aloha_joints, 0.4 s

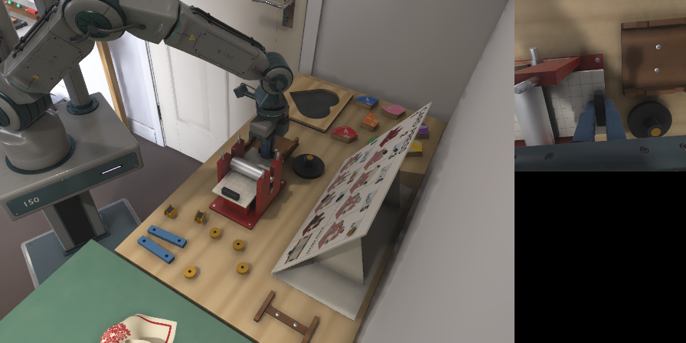R joints -35 43 28 86 -22 57 46, 404 464 92, 0 -1 -100, -40 92 0, 11. Torso joints 471. Base. Camera 963 10 753, -56 42 -71, 58 82 3
[-0.618, 0.747, 0.487, 1.498, -0.390, 0.999, 0.795, 0.10, 0.471, 0.000, 0.000, 0.000]

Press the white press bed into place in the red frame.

[-0.604, 0.753, 0.503, 1.501, -0.406, 0.998, 0.812, 0.26, 0.472, 0.000, 0.000, -0.001]
